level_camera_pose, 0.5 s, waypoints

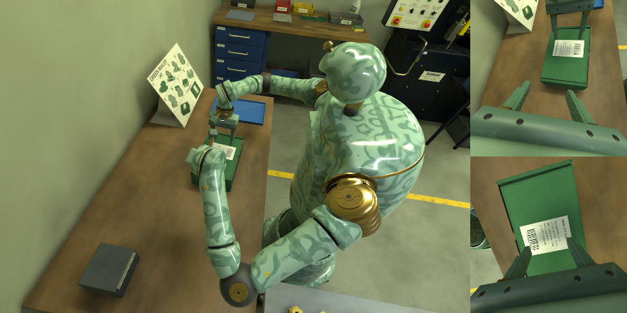R -9 682 706, -5 98 -19, -97 0 23, 70. L -65 600 505, -15 77 62, 91 35 -21, 70. Base. Camera 1609, 5 74 67, 100 -7 0
R498670427495598481403500523070 L484650376485577562591535479070 B500500500

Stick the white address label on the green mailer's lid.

R503659451496598480403500523070
